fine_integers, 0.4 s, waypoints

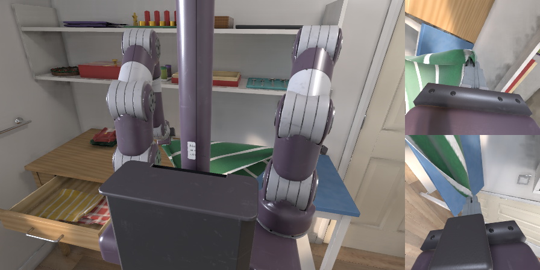R 444 -260 1120, 79 -14 -59, 60 -2 80, 2. L 446 261 1114, 83 15 -53, 49 26 83, 3. Base. Camera -392 -88 1537, 88 20 -42, 23 -97 1
44420,-26044,112047,16989,15568,7070,185,44621,26133,111400,13095,18690,8975,278,0,0,0

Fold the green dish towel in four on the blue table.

44526,-27262,107886,16927,15414,6682,0,44681,25009,107438,13291,18606,8694,0,-1,16,0
